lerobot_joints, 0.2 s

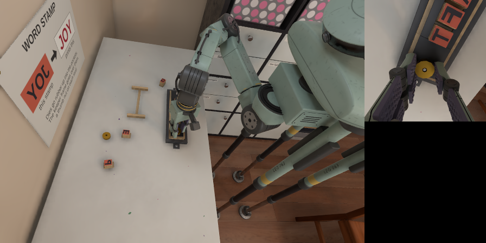R joints 68 110 -66 135 121 -92 138, 525 31 49, 0 -1 -100, -92 -40 0, 25. Torso joints 580. Base. Camera 634 430 658, -16 -57 -80, -98 3 18
{"j1.pos": 68.3, "j2.pos": 110.2, "j3.pos": -66.1, "j4.pos": 134.5, "j5.pos": 120.8, "j6.pos": -92.0, "j7.pos": 137.6, "grip.pos": 21, "t1.pos": 579.5, "forward.pos": 0.0, "left.pos": 0.0, "turn_left.pos": 0.0}

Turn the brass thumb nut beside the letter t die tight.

{"j1.pos": 67.0, "j2.pos": 107.6, "j3.pos": -65.3, "j4.pos": 134.5, "j5.pos": 119.6, "j6.pos": -94.5, "j7.pos": 134.6, "grip.pos": 33, "t1.pos": 579.6, "forward.pos": -0.1, "left.pos": 0.0, "turn_left.pos": 0.0}
